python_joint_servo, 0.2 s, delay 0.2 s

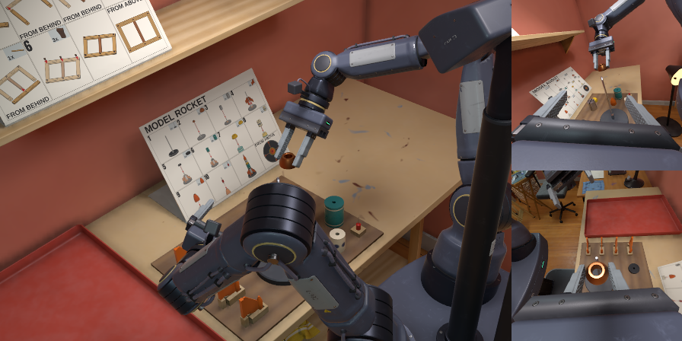R joints 9 26 24 91 17 63 91, 463 -36 317, -6 72 -69, 100 9 0, 43. L joints 36 7 3 123 65 78 20, 388 196 329, 42 -90 -14, -87 -34 -36, 110. Torso joints 539. Base. Camera -367 759 1167, 61 -51 -61, -69 -72 -8
right.servo_j([0.150, 0.459, 0.425, 1.596, 0.303, 1.100, 1.588])
right.gripper.move(0.043)
left.servo_j([0.636, 0.128, 0.044, 2.143, 1.143, 1.356, 0.354])
left.gripper.move(0.110)
torso.move(0.539)
base.move(0.000, 0.000, 0.000)

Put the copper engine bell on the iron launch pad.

right.servo_j([0.099, 0.494, 0.457, 1.608, 0.280, 1.027, 1.655])
right.gripper.move(0.033)
left.servo_j([0.636, 0.126, 0.045, 2.143, 1.143, 1.356, 0.356])
